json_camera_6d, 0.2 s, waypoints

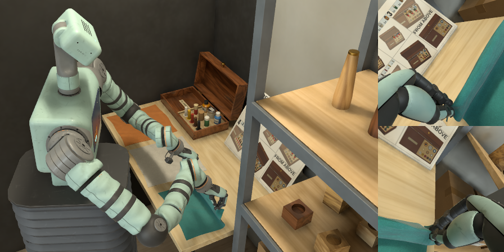R 102 286 1538, 0 81 59, 100 3 -4, 0, tips 13 36 104, 18 42 105, 4 34 102. L 5 175 1689, 0 81 59, -97 14 -20, 0, tips 14 -32 105, 19 -43 106, 4 -36 103. Base. Camera 1218, 0 -81 -59
{"right": {"position": [0.102, 0.286, 1.538], "rotation": [0.053, -0.590, 0.805, 0.999, 0.034, -0.041], "gripper": 0.000, "thumb": [0.013, 0.036, 0.104], "index": [0.018, 0.042, 0.105], "middle": [0.004, 0.034, 0.102]}, "left": {"position": [0.005, 0.175, 1.689], "rotation": [0.248, 0.571, -0.782, -0.969, 0.144, -0.201], "gripper": 0.000, "thumb": [0.014, -0.032, 0.105], "index": [0.019, -0.043, 0.106], "middle": [0.004, -0.036, 0.103]}, "base": [0.000, 0.000, 0.000]}

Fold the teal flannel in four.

{"right": {"position": [0.094, 0.288, 1.534], "rotation": [0.054, -0.588, 0.807, 0.999, 0.036, -0.041], "gripper": 0.000, "thumb": [0.016, 0.061, 0.091], "index": [0.015, 0.022, 0.095], "middle": [0.004, 0.031, 0.100]}, "left": {"position": [-0.003, 0.177, 1.685], "rotation": [0.254, 0.570, -0.781, -0.967, 0.147, -0.207], "gripper": 0.000, "thumb": [0.016, -0.061, 0.091], "index": [0.015, -0.021, 0.095], "middle": [0.004, -0.032, 0.100]}, "base": [0.000, 0.000, 0.000]}
